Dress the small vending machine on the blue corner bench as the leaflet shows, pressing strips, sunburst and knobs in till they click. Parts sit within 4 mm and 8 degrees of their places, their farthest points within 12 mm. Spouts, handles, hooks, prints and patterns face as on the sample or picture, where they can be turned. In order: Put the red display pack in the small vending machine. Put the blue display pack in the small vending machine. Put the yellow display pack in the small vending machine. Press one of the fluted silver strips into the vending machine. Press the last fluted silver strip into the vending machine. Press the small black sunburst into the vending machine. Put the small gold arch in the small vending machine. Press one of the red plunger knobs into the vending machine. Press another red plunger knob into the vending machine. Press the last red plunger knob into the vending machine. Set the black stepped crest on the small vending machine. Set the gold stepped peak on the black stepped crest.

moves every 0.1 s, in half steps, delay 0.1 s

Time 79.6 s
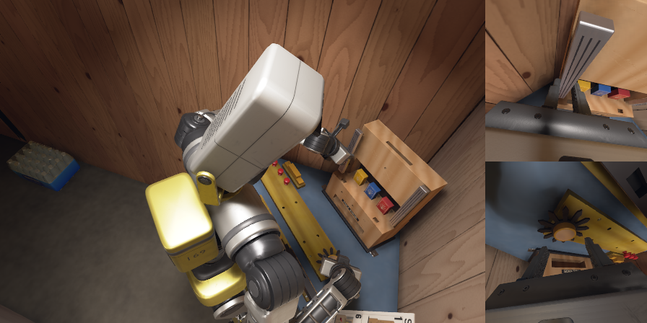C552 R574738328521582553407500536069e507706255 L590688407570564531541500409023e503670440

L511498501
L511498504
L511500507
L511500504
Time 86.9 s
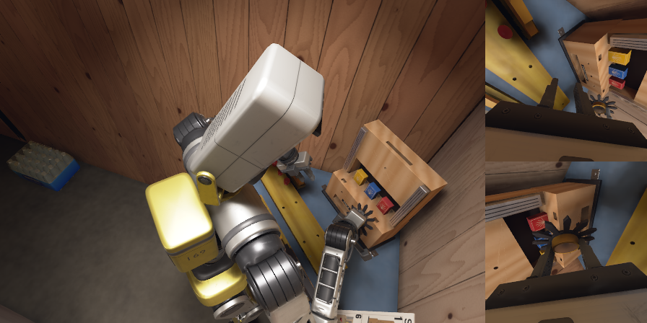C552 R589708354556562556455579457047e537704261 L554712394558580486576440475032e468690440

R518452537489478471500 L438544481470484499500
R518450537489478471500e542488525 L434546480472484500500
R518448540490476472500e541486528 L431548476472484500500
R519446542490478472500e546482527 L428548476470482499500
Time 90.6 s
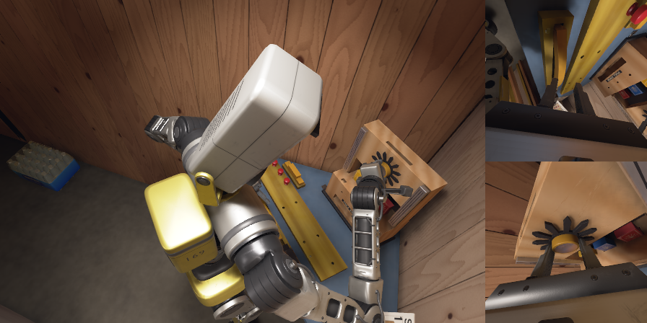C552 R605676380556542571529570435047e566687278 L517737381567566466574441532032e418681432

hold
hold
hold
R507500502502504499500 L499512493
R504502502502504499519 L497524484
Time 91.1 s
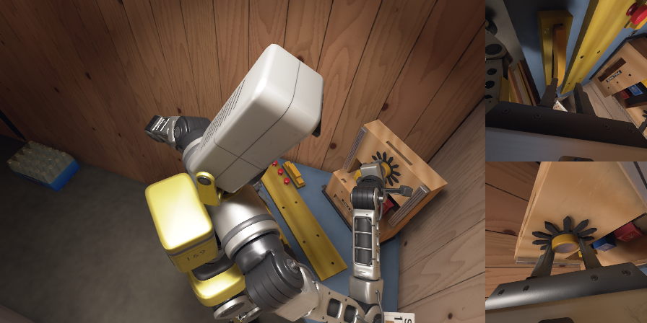C552 R605676380556542571529570435047e566687278 L517737381567566466574441532032e418681432

R503502500 L502528480500498500500
L510526481
L517524483
L520520486
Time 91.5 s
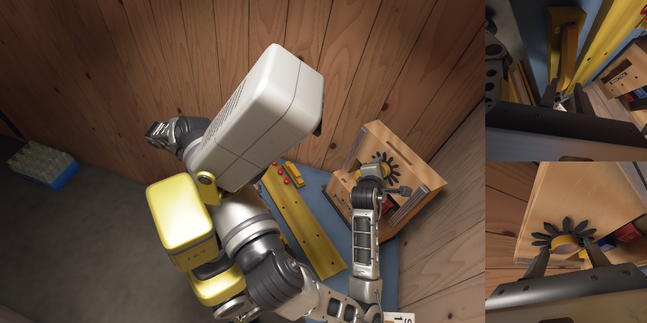C552 R605676380558541571529571435066e566688278 L518743377567566467574441533032e419687425

L518514490
L512510493500498500468
L505506496
L502504499
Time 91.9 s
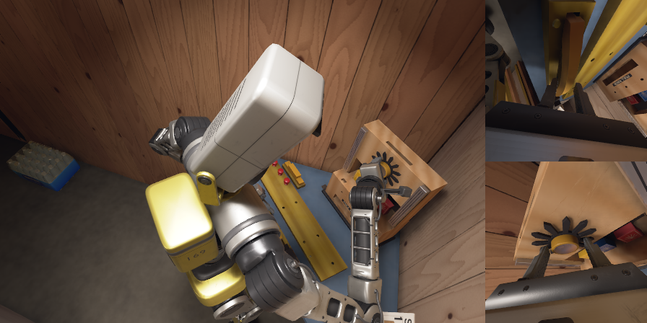C552 R605676380558541570529571435066e566688278 L521746375567566467574441533023e421690423

hold
R500500500
L500504500
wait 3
R489496493 L500494500
R480494485 L500484500
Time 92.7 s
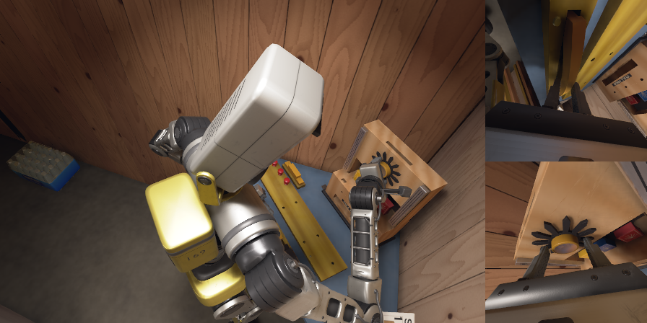C552 R605676380558541570529571435066e566688278 L521745375568566467574441533022e421691423

R478494482 L500472500
R479496484 L502470499
R480498485497496497500 L508472501
R480506485494490492500 L518472500
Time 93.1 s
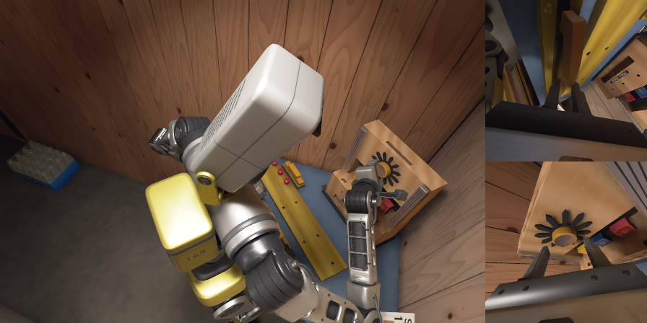C552 R600675376558541571529571435066e565688275 L521740375567566467574441533022e421690424

R472516482488484489500 L533468499
R462522477486478486500 L547464497
R457530470483476483500 L560456497502500499500
R455536470482474481478 L567452499
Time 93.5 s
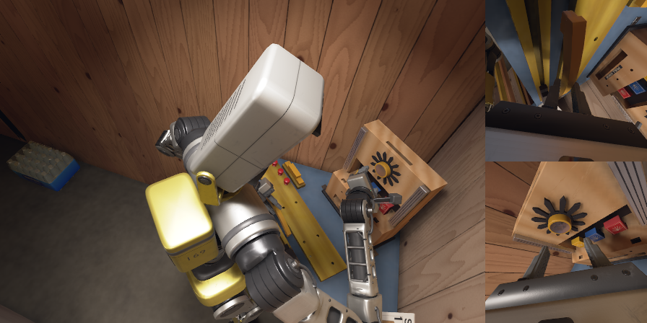C552 R594679372552542574543562434066e564686267 L529733375567566468574441533022e426693425

R453540471482472481500 L572452500e575542487
R450544474483472483500 L574454498500498500500e581540485
R448548475483472483500 L574454498e588532487
R450550477483472483500 L575456500e592524492
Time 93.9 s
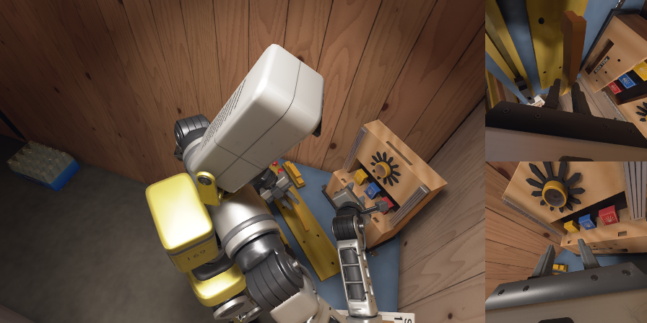C552 R582689365542546578566544439044e561682252 L547722374568566469573441533022e446703422

R449554480482472484500 L577458502502500499500e593516490
R448558484482472484500 L577460502
R445562491483470486500 L577462502
R445568493481470487500 L578464500
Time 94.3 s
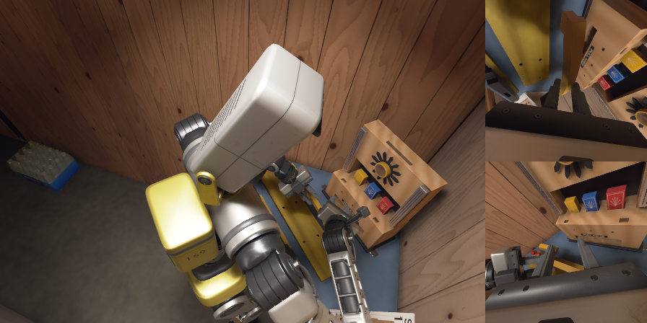C552 R572699362533551580580529448044e559679247 L561714374568566469573440533022e461705421

R446574501480470488500 L579466502500500500500
R444578507480472488500 L581468503
R444582517478472489500e497532531 L583474504
R444584526478470492500e500536544 L583482504
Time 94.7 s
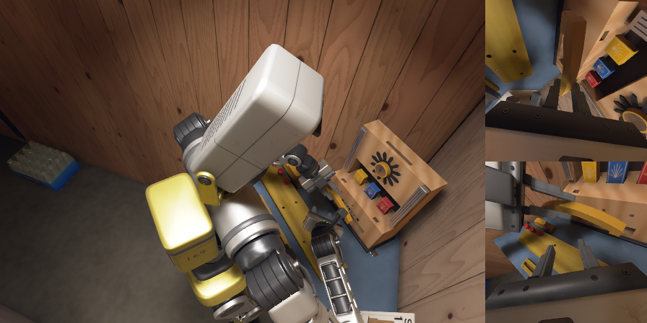C552 R559717363520561577593513465044e557683249 L580707375568567469574441533022e484702418

R447580533478472492500 L581490503497502500500
R451574535480474491500 L575498506
R458560534482478491500 L563506507
R466548528485482494500 L551512505499500498500
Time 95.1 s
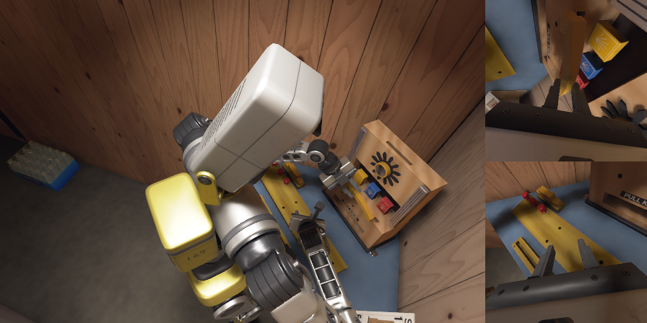C552 R549733370510571570598503483044e558690261 L596706376567566467574441533022e496697416

R477532519491488495500 L535510502
R485520513493492498500 L523506502
R492508506 L510504500500500500500
hold
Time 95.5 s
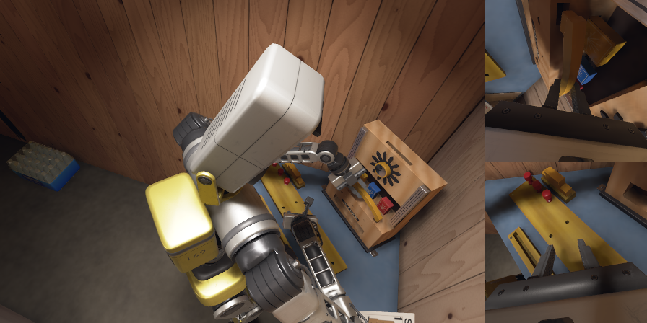C552 R545738373507575566599500489044e559692266 L602708376568566467574441533022e500696415

R500500500500500500500 L500500500
R500500500
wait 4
L498500501
hold
hold
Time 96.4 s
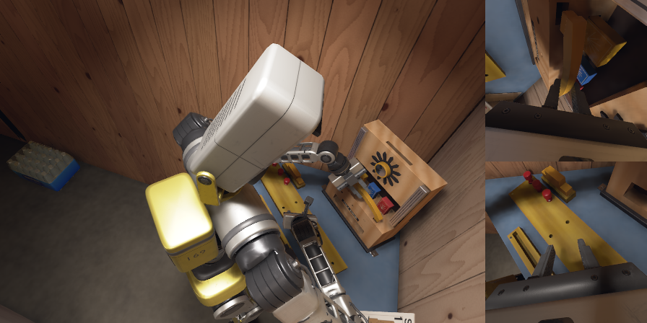C552 R545738373507575566599500489044e559692267 L602708376567566467574441533022e500696415

hold
L500502500
L499506498e499504493
L499510498500500503500e498506491
L500512500
L501512502500500500500
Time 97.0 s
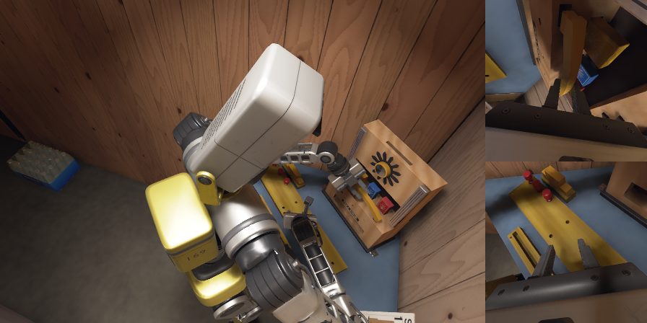C552 R545738373507575566599500489044e559692267 L601709376567566467574442533022e499697414

L500512500
L499516498
L499520498
L499526498
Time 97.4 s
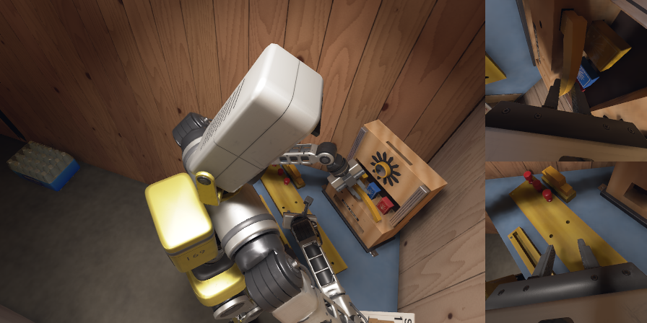C552 R545738373507575566599500489044e559692267 L601710376568566467573441533022e499697414

L502520499
L500514497
L502520499
L502524499
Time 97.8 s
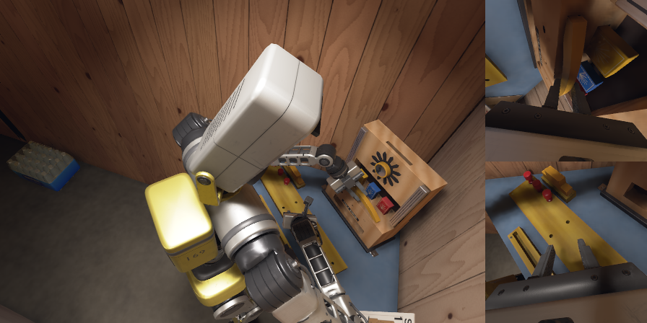C552 R545738373507575566599500489044e559692267 L601713376568566467574441533022e498698413

L502528499
L502532499
hold
hold
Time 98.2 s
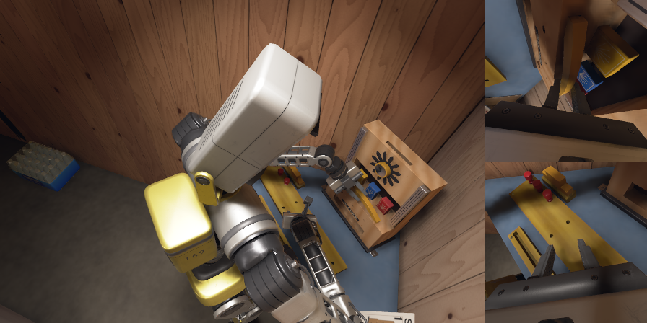C552 R545738373507575566599500489044e559692267 L601713376569564466573440533022e497698413

L502520499
L502510499501500507510
L502506499
L502500499
hold
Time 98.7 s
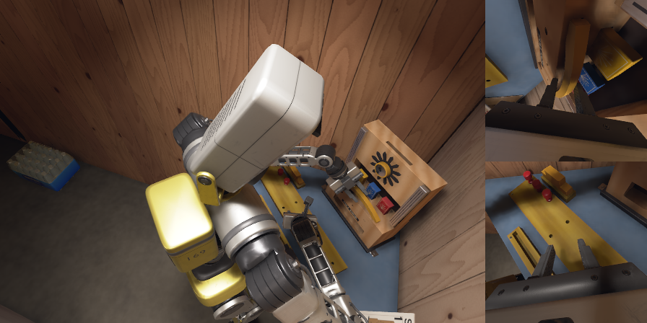C552 R545738373507575566599500489044e559692267 L601714376567566466574442533032e498698413

hold
hold
L498498501
L491490505
L482482510
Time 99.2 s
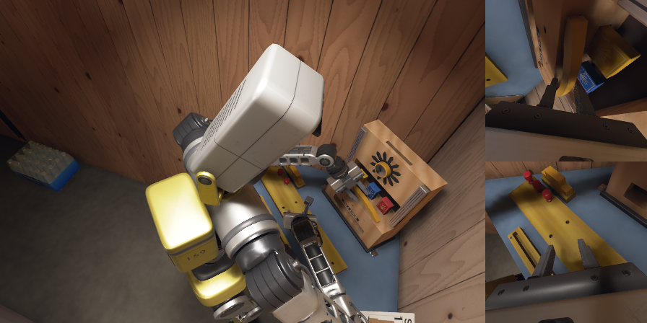C552 R545738373507575566599500489044e559692267 L601712376567566466574442533032e498698414

L472476516498498501500
L464474519497496503500
L452478530495490507500
L441486541492484509512
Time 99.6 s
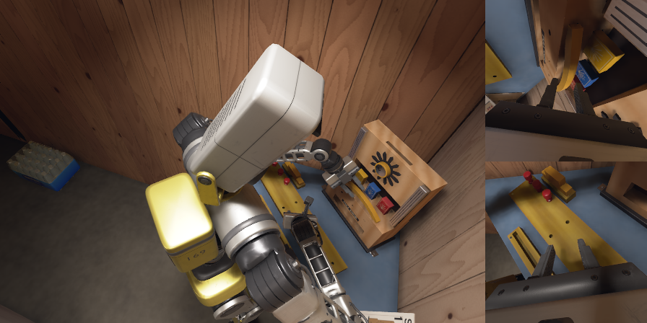C552 R545738373507575566599500489044e559692267 L596708379567567467574443535032e495698417

L428500554487478513500
L419512562487474516500e428516523
L417524566486472517500e422516518
L420532566484472518500e419512518
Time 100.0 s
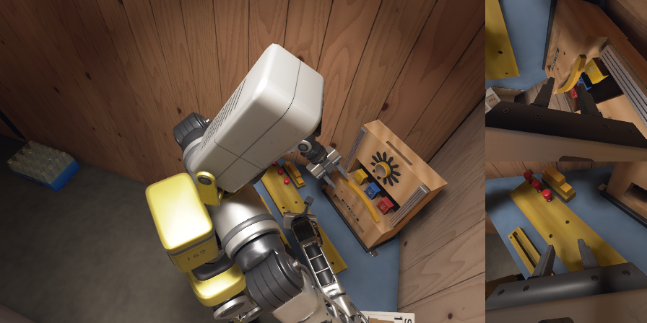C552 R545738373507575566599500489044e559692267 L581707390565570472573452550044e483701422

L423540567483472517500e416506515
L426544567483472517500e416502512
L427550566483472517500e418500508
L430554563483474517500e420496504
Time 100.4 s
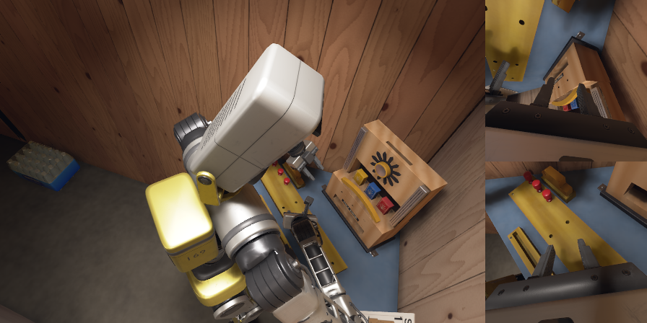C552 R545738373507575566599500489044e559692267 L564715404562575476565469569044e465703425

L432556562484474516500e422492500
L432556562483474514500e426490499
L433554560483474514500e432490496
L435552556485476513500
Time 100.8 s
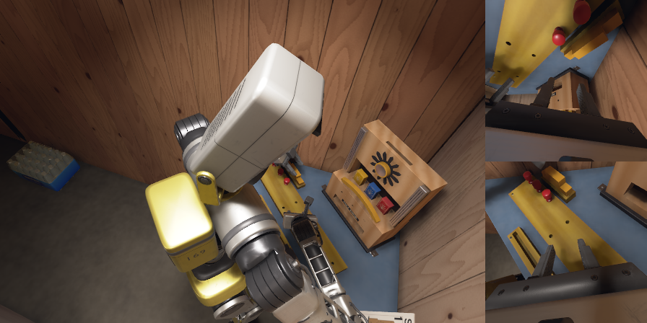C552 R545738373507575566599500489044e559692267 L549726417558579478553485584044e448701426

L446542547489480512500
L457534539490482510500
L468524527492488506500
L477516519495492504500
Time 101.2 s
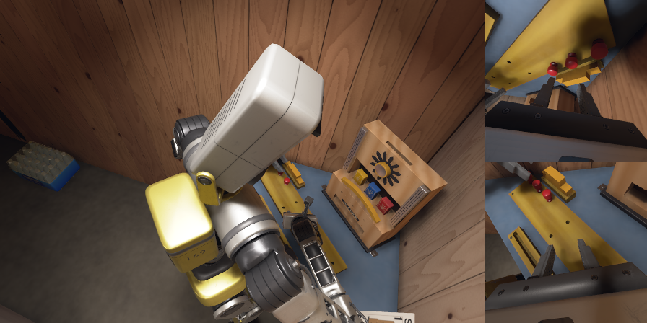C552 R545738373507575566599500489044e559692267 L538736428554581479540497592044e437699425

L489506509
hold
hold
L505512496
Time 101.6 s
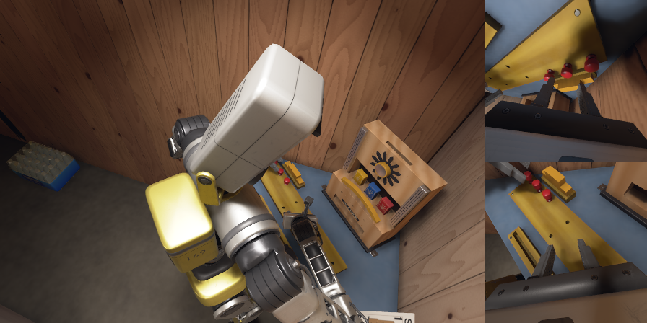C552 R545738373507575566599500489044e559692267 L534738430554582479536500593044e435698425

L509526495
L512536493
L513538494
L512534495
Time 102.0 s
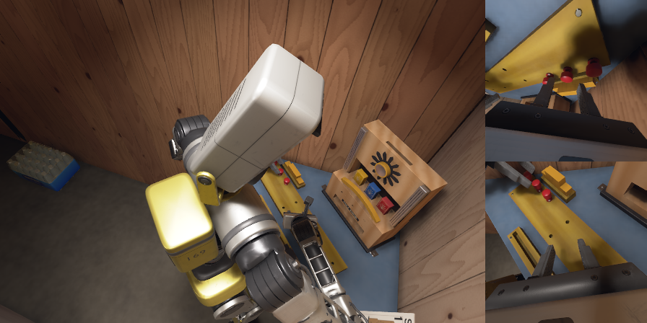C552 R545738373507575566599500489044e559692267 L536742429554582479536500593044e437699423

L509524498501498502460
L503514497500498503460
L502506499500500500461
hold
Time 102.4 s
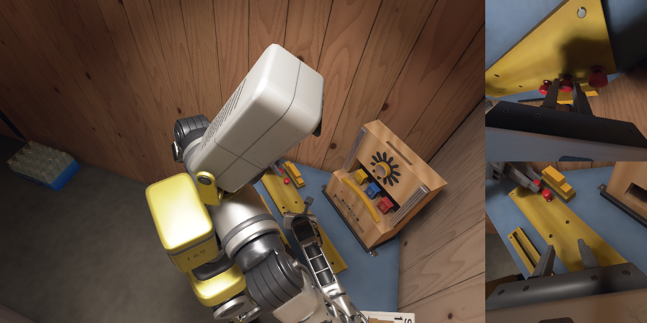C552 R545738373507575566599500489044e559692267 L538747429553582480536500593024e439701422

hold
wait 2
L500490500
L500476500
L500468500
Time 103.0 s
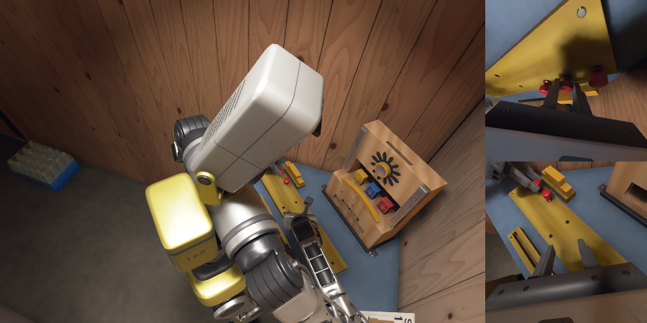C552 R545738373507575566599500489044e559692267 L538747429553582479536500593024e439701422

L500470500
L502478499506504498500e500500500
L505486496512510493500
L508488491519514489500
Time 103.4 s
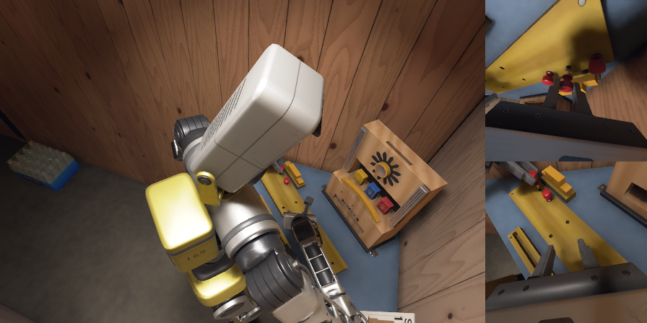C552 R545738373507575566599500489044e559692267 L538741429554582480537498593024e438700423

L511486485524518485500
L514486483528520484500
L516486482528520484500
L515486480528520484500
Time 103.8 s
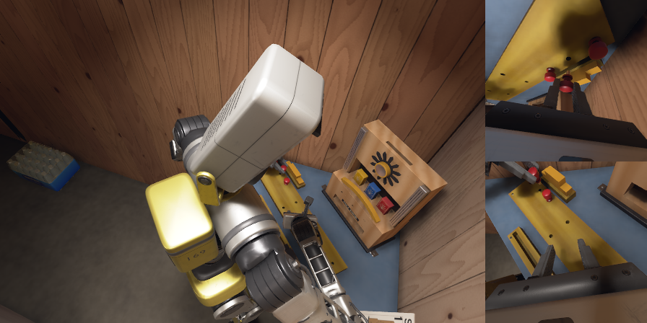C552 R545738373507575566599500489044e559692267 L540738426559579487547479586024e436700423

L516486479528520484500
L519486479528522484500
L521486478527522483500
L521488478527520483500
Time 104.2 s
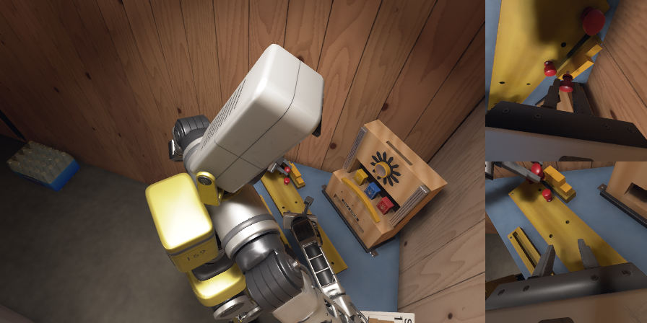C552 R545738373507575566599500489044e559692267 L544735422567574494555456571024e435700422

L522488477528520484500
L525488474530520483500
L525488474530520483500
L527490473528520484500
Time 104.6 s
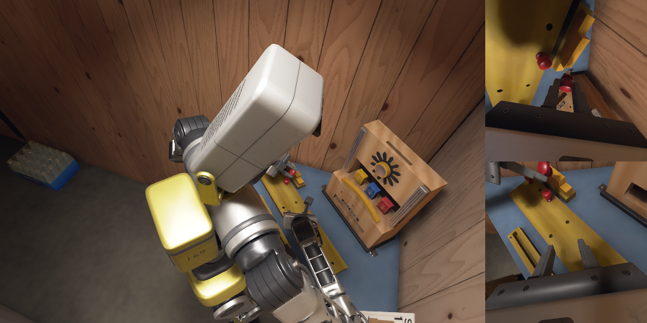C552 R545738373507575566599500489044e559692267 L549733416576565498558434548024e436701420

L530490473528520484500
L533494470528520484500e516512484
L534494466528520484500e518514485
L537494467528520484500e523514487
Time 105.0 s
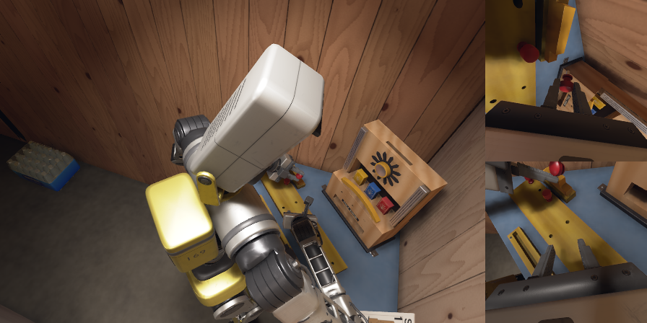C552 R545738373507575566599500489044e559692267 L555731411582557500555421527024e438703419

L539494465528520484500
L542494463527520483500
L545496460527520483500
L548498460528520484500
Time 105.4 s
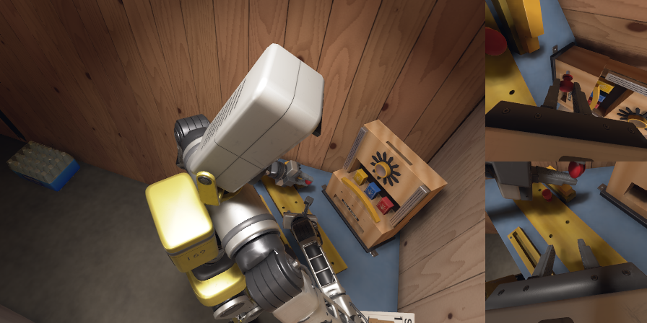C552 R545738373507575566599500489044e559692267 L563730403588547498547412501024e444705416

L546498459528520484500
L548496458528520484500
L548496458528520484500
L545496460527518485500
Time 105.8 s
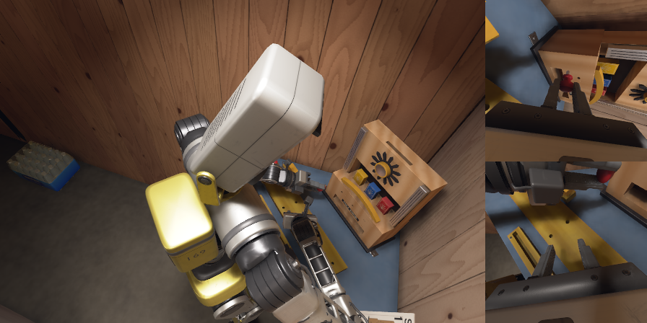C552 R545738373507575566599500489044e559692267 L574729394593537494535409476024e452708414

L538498464523516487500
L527498473517512489500
L517498483512508493500
L509500492
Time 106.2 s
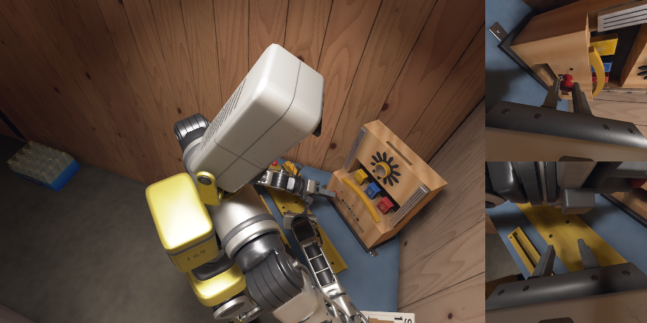C552 R545738373507575566599500489044e559692267 L582728386595529488521413456024e461709412

hold
L500500500
hold
hold
L503500503
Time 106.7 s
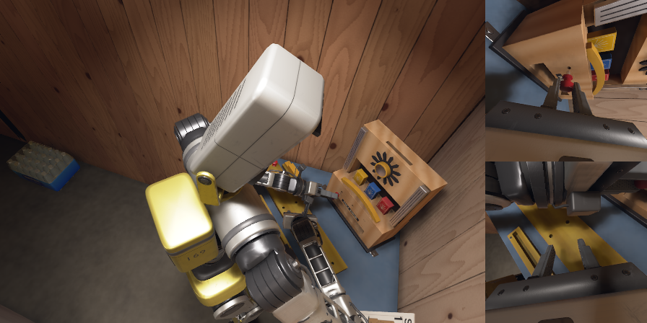C552 R545738373507575566599500489044e559692267 L583728386595529488520413455024e461709412

L506498508
L509498508
L509500505
L511500504
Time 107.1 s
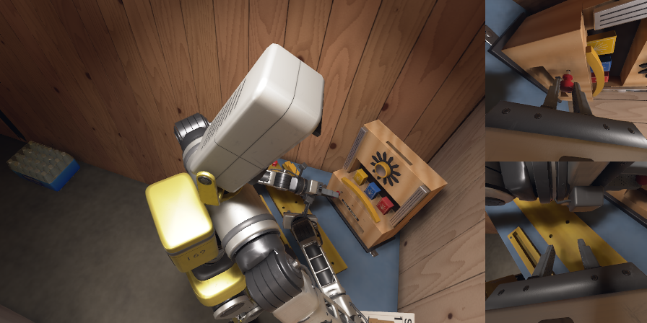C552 R545738373507575566599500489044e559692267 L584728387595529488520413455024e463709413

L511500504
L511500507
L509500505
L511500507
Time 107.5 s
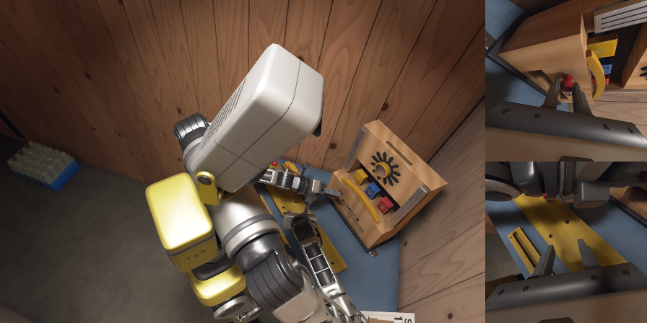C552 R545738373507575566599500489044e559692267 L587728388595529487520413455024e465708414

L511500507
L512498508
L516498510
L520498512
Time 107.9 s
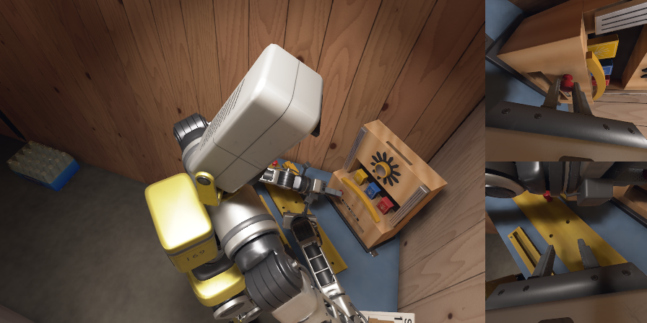C552 R545738373507575566599500489044e559692267 L587728388595529487520413455024e466708415

L524498514
L528498515
L532498517
L537498519
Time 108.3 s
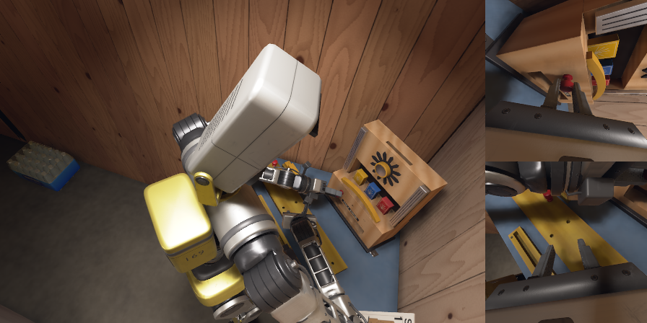C552 R545738373507575566599500489044e559692267 L588728388595529486520413455024e467707416

hold
L504504502500500500500
L504502502502498499500
hold
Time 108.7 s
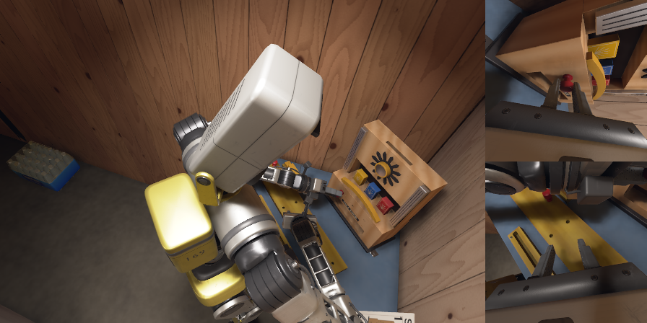C552 R545738373507575566599500489044e559692267 L588728388595529486520413455024e467707417

hold
hold
hold
L503500503502496499500
L501500502502496499516
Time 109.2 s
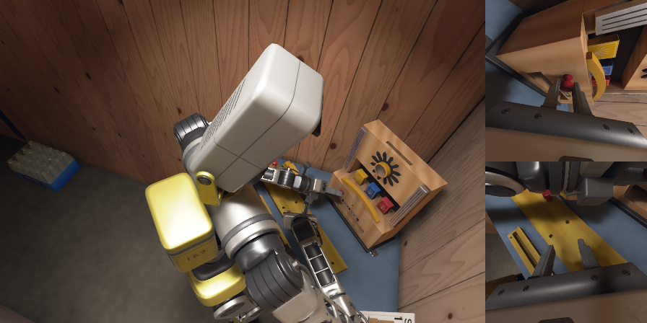C552 R545738373507575566599500489044e559692267 L588728388595529486520413455024e467708415

L498498501
hold
L499500498
hold
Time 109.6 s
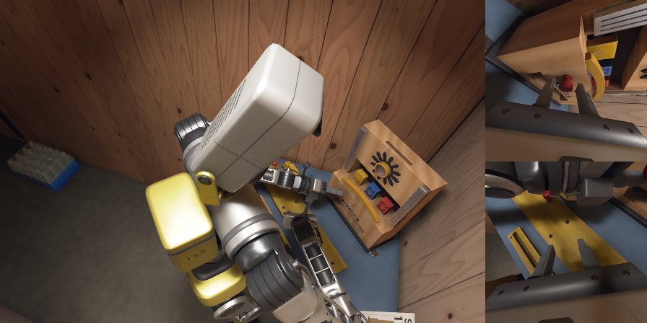C552 R545738373507575566599500489044e559692267 L588728388595529488520413455040e466708414

hold
L497500500
R500500503 L486498499
R499500508 L475496498
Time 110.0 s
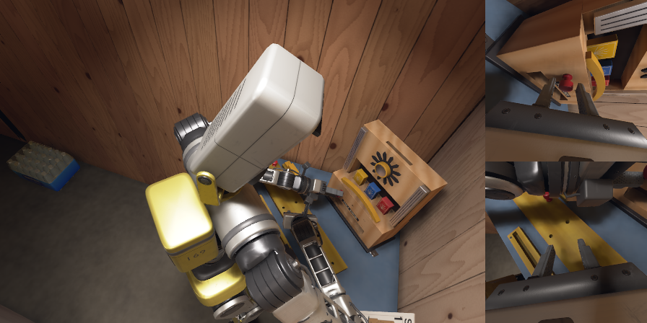C552 R545738373507575566599500489044e559692267 L587728388595529488520413455040e466708414

R499500514 L471496496
R498500520 L471496496
R498500523 L476498499501502502500
R497500528 L478502502505504503500
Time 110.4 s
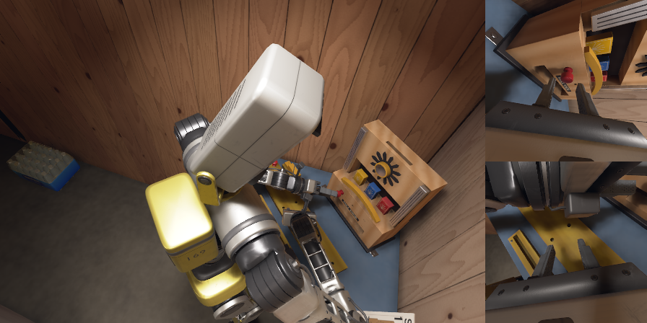C552 R545738377507575566599500489044e559693271 L580727387595529488521413454040e459708415

R498500535 L475508513511508507500
R498500541 L466512525515514508504
R496500545 L456516544519518513500
R494502546 L445520556522520518500
